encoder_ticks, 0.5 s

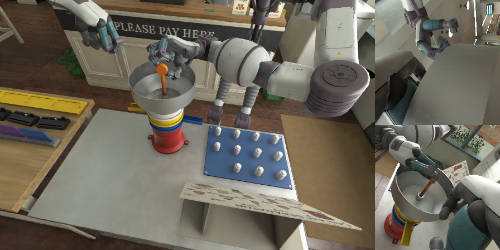R joints 140 74 -112 98 -48 77 113, 615 -404 418, 1 0 -100, 5 100 0, 21, tips 24 29 134, 25 86 135, 8 55 93. L joints 97 9 -105 124 -37 -99 48, 581 -225 382, 98 11 -19, -21 68 -70, 16, tips 25 -32 133, 26 -82 135, 9 -56 79. Torso joints 486. Camera 1017 26 712, -60 -22 -77, -37 93 3
3638,2888,772,3166,1498,2924,3337,21,24,29,134,25,86,135,8,55,93,3156,2145,856,3453,1630,917,2591,16,25,-32,133,26,-82,135,9,-56,79,486

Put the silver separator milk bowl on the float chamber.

3639,2888,772,3166,1498,2924,3337,21,24,29,134,25,86,135,8,55,93,3139,2150,865,3452,1616,929,2580,1,24,-41,130,28,-71,130,9,-56,79,486
